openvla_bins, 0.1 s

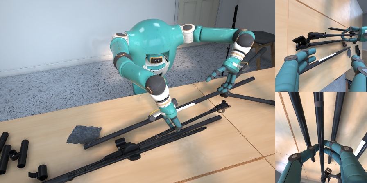R 162 150 780, 42 74 53, -39 -38 84, 6, tips 0 -12 145, 12 11 146, -12 13 146. L 383 -19 867, -44 89 10, -82 -36 -45, 92, tips 0 88 138, 12 -21 147, -12 -22 146. Camera 697, -6 -81 -58

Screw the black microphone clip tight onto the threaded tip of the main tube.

128 128 128 128 128 128 0 128 128 128 128 128 128 128 128 128 129 142 136 128 128 128 196 128 131 126 128 128 128 128 128 128
